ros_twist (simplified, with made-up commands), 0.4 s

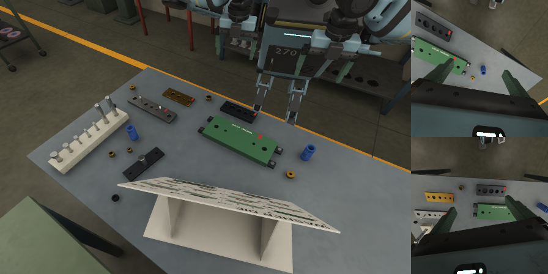R 376 -246 246, 0 0 -100, -1 100 0, 110. L 456 28 261, 0 0 -100, 0 100 0, 110. Base. Camera 1065 -143 650, -58 -19 -79, -29 96 -2

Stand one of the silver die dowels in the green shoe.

right_twist: {linear: {x: 0.000, y: 0.000, z: 0.000}, angular: {x: 0.00, y: 0.00, z: 0.00}}
right_gripper: {position: 0.110}
left_twist: {linear: {x: 0.000, y: 0.000, z: 0.000}, angular: {x: 0.00, y: 0.00, z: 0.00}}
left_gripper: {position: 0.110}
cmd_vel: {linear: {x: 0.014, y: -0.063}, angular: {z: 0.049}}
